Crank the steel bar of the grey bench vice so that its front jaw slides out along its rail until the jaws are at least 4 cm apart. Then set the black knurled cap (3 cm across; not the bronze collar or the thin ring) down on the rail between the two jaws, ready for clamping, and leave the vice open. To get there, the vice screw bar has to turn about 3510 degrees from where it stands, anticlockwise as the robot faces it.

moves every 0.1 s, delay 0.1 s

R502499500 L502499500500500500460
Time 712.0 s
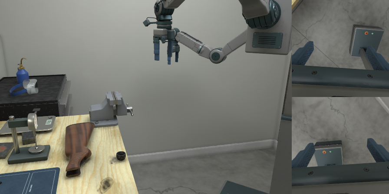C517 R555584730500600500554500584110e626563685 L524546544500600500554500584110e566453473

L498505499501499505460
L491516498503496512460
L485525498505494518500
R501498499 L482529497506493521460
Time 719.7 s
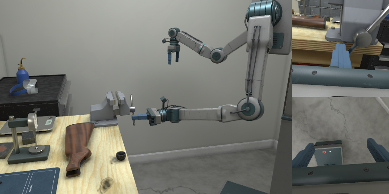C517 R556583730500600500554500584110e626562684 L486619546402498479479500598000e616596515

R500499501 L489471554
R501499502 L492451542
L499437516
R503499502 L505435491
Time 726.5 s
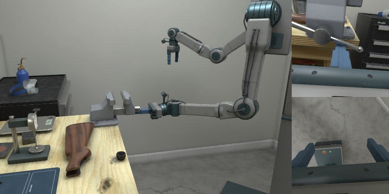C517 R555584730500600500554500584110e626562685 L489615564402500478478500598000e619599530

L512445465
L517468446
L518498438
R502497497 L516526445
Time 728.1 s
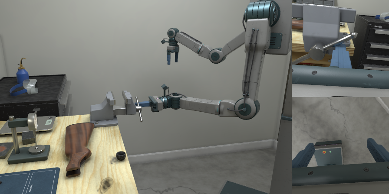C517 R554584730500600500554500584110e626563685 L490606565402501478478500598000e621599528

L519494438
R502497496 L516523444
R501497497 L513545456
L509550473
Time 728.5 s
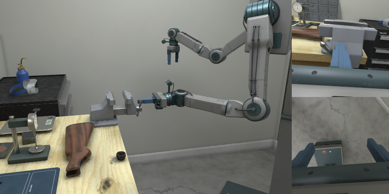C517 R555584731500600500554500584110e626563685 L495600549402500480480500598000e623594506

R500499499 L505537486
hold
hold
L501501502
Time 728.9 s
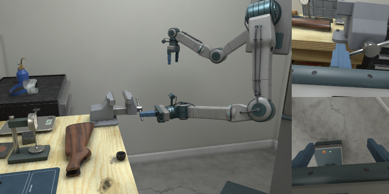C517 R555584730500600500554500584110e626562685 L496613541402500479479500598000e625594504

R502498501
L500509509
R501499500 L497526523
L492533541
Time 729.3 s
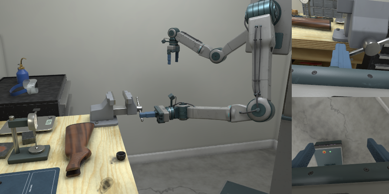C517 R555583730500600500554500584110e626562685 L496614541402500479479500598000e625594506

L489525559
L487503564
L489478560
L492457544
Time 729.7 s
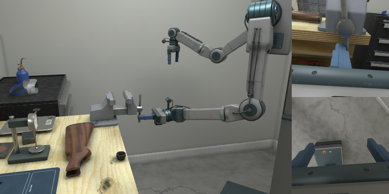C517 R555583730500600500554500584110e626562685 L493621556403499478478500597000e622599524

L497439521
L504436493
L511442468
L515460451
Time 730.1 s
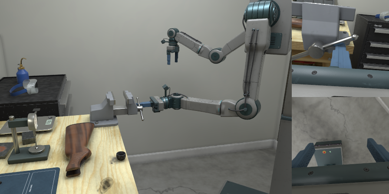C517 R554584730500600500554500584110e626563685 L492607566402502478478500598000e622600529

R504497499 L518489441
L516520445
L513542454
L508558476
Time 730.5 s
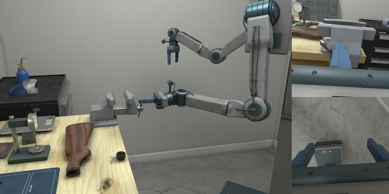C517 R555584731500600500554500584110e626563685 L496600550402500480480500598000e624595507

L502564502
L495555530
L490540551
L487512561
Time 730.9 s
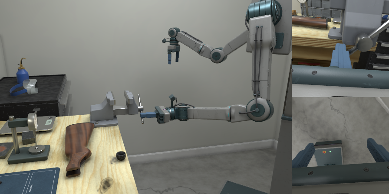C517 R556583730500600500554500584110e626562685 L497618547402498479479500598000e625596512

R500500501 L488483560
R501500502 L491461548
L496442528
L503437500
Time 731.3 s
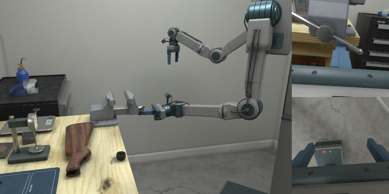C517 R555583729500600500554500584110e626562685 L493617564402500478478500598000e623600530

L510441473
L512453464
L510474472
hold
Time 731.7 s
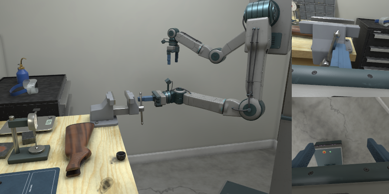C517 R555584731500600500554500584110e626563685 L495598560402500479479500598000e624598520

R500499500
hold
R501500502 L501500501
L510499502
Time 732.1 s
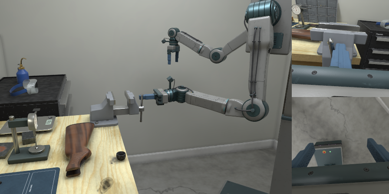C517 R555584730500600500554500584110e626562685 L496596557402500479479500598000e624597517

R502498499 L527498505
L541501500501500496500
L546505489503502489500
L539509474504502483500
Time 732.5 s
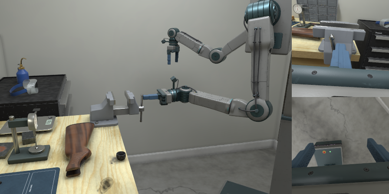C517 R555584730500600500554500584110e626563685 L502596558402501479479500598000e631597517

L526511461504502479500
L512513453503501477500
L498513449503500477500
L487512447503499477540
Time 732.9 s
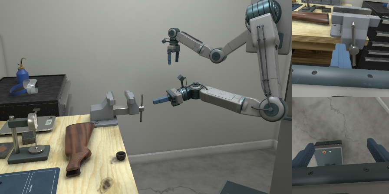C517 R555584730500600500554500584110e626562685 L513600546405524482481501598000e634590497

L478509447502498477540
L472507447502498476540
L469505447502497476540
R502499500 L467502447502497476538
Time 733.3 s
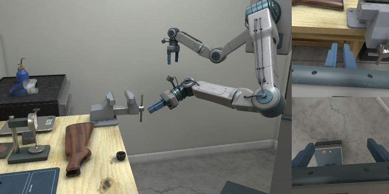C517 R555584730500600500554500584110e626562685 L506604527415550482481504598023e612570470

L467499447502497477500
L468497446502497477500
L470496445503496478500
L473494444504496478500
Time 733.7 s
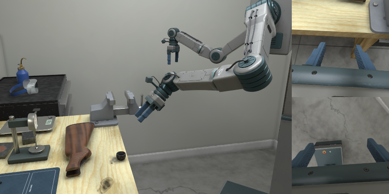C517 R555584730500600500554500584110e626562685 L493606509433572480479508597061e589540456

L476493443504497479500
L480492441505498480500
L485493439506498482500
L490495438507498483500
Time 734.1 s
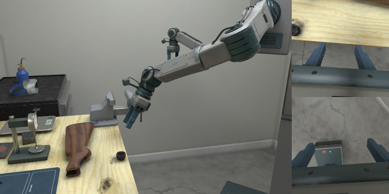C517 R555584730500600500554500584110e626563685 L483605489455587481478510597061e577517454

L495498437508499485500
L502504438509500487500
L508510439509501489500
L510512451508501492500
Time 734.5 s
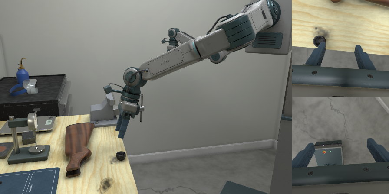C517 R555584730500600500554500584110e626563685 L479604466473596489478505597061e574512455

L508508472
hold
hold
hold
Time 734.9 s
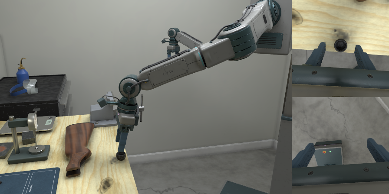C517 R555583730500600500554500584110e626563685 L481609453480598496479500598061e576518455

hold
hold
hold
L504497500
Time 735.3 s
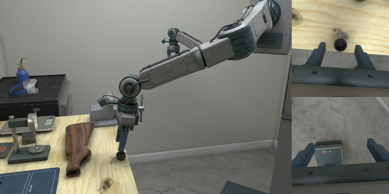C517 R555584730500600500554500584110e626563685 L481608454480598496479500598061e576518455

L504497500
hold
hold
hold
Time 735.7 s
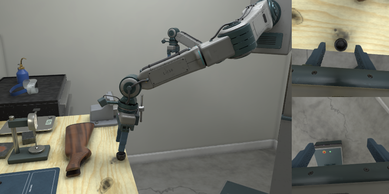C517 R555584730500600500554500584110e626563685 L481608454480598496479500598061e575517455

hold
L503514500
L503530501
L503536503
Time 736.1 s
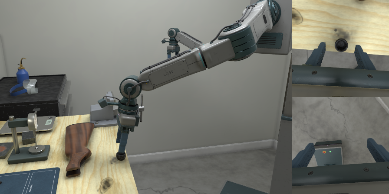C517 R555584730500600500554500584110e626563685 L481611453480598495479500598061e576519455

L502528503
L501515502
L502505501
hold
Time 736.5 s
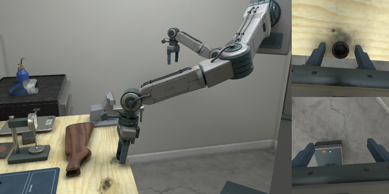C517 R555584730500600500554500584110e626563685 L481621454480598496479500598061e578534459

L503497500500500501460
L502498500500500501460
L502498500500500500460
hold
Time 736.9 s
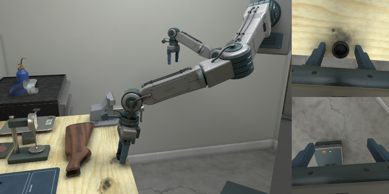C517 R555584730500600500554500584110e626563685 L481621454479598496479500598051e578534459

L501498500500500500460
hold
hold
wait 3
L501479513
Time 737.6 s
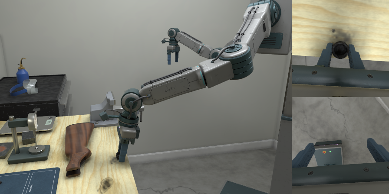C517 R555584730500600500554500584110e626563685 L481621454480598496479500598032e578535459

L500462528
L498452544
L499456554
L499461559
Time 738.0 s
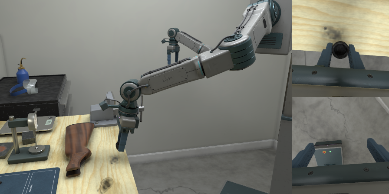C517 R555584730500600500554500584110e626563685 L480612462479598495479500598032e577524456

L498465561
L497467562
L497469562
L496470562
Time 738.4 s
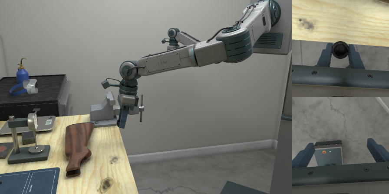C517 R555584730500600500554500584110e626563685 L480599483480598495479500598032e574522457

L496471563
R502499501 L495473564
L495475565
L494478566
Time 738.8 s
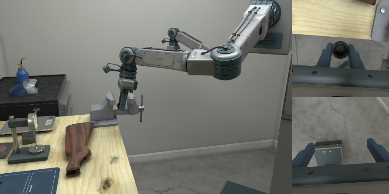C517 R555584730500600500554500584110e626563685 L478590505480598496479500598032e570538466

L494480566
L494485566
L494490565
L494500559
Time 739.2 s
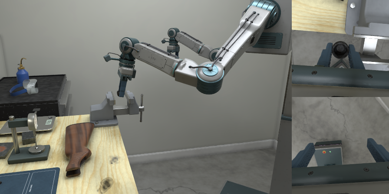C517 R555584730500600500554500584110e626563685 L476583528480598496479500598032e562556487

L494509551
L496520538
L498528526
L499535513
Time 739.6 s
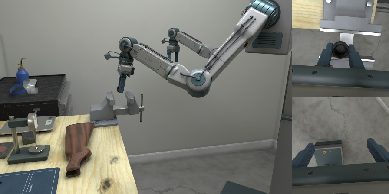C517 R555584730500600500554500584110e626563685 L473586547480598496479500598032e559566509

L501535506
L501525502
hold
hold
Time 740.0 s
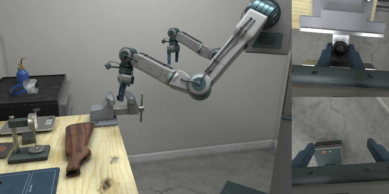C517 R555584730500600500554500584110e626563685 L473598550480598496479500598032e562571514

hold
hold
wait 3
L501498500
hold
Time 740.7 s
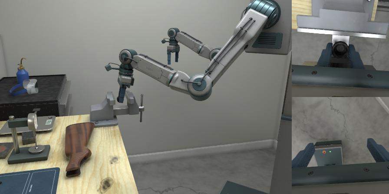C517 R555584730500600500554500584110e626563685 L473599550480598496479500598032e562571514

hold
L501506500
L501514500
L502517501
L502513501
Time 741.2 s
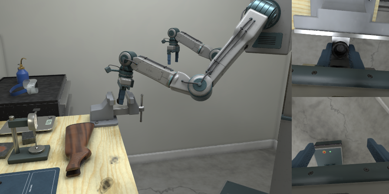C517 R555584730500600500554500584110e626563685 L473602550480598496479500598032e562572514

L501507501
L501503500
hold
hold
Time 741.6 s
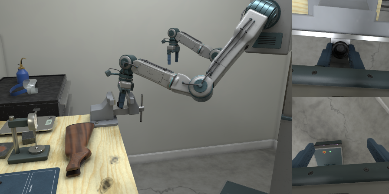C517 R555584730500600500554500584110e626563685 L472605551480598496479500598032e563573515

hold
hold
L502499500500500500525
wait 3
L501499500
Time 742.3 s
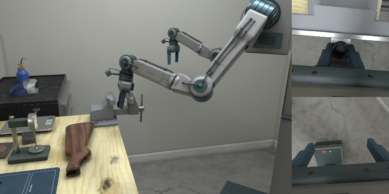C517 R555584730500600500554500584110e626563685 L473605551480598496479500598032e563573515

hold
hold
hold
L502490500
L502476500
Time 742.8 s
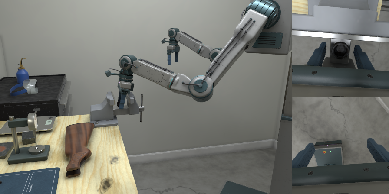C517 R555584730500600500554500584110e626563685 L472606551480598496479500598057e563573515

L501461500500499501500
L501449500499500502500
L503443501499500504500
L504440501498500508500
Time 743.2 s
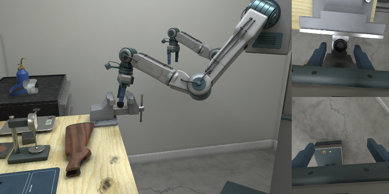C517 R555584730500600500554500584110e626563685 L472595551479598496479500598057e561570513

L510442502497500512500
L519445504496500515500
L521457504497500513500
L516475503498500508500
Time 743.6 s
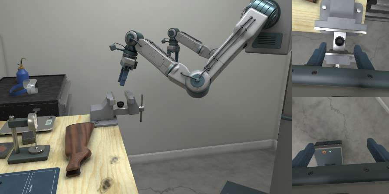C517 R555584730500600500554500584110e626563685 L475575551467594493479500598057e559567510

hold
L502497501
hold
hold
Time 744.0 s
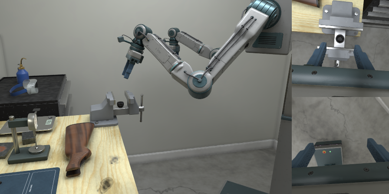C517 R555584730500600500554500584110e626563685 L479569552460591491479500598057e560567508

hold
hold
hold
hold
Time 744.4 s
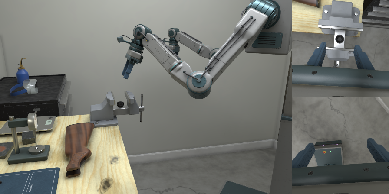C517 R555584730500600500554500584110e626563685 L478569552460591491479500598057e560567508

hold
hold
hold
hold
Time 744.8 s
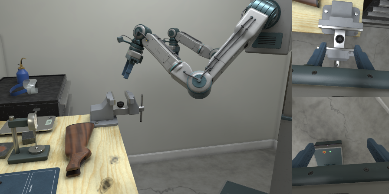C517 R555584730500600500554500584110e626563685 L478569552460591491479500598057e560567508

hold
hold
hold
hold
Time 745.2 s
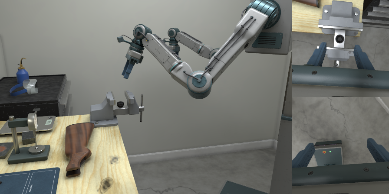C517 R555584730500600500554500584110e626563685 L479569552460591491479500598057e560567508

hold
hold
hold
hold
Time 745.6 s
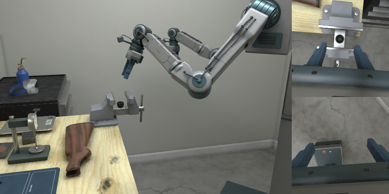C517 R555584730500600500554500584110e626563685 L478569552460591491479500598057e560567508

done
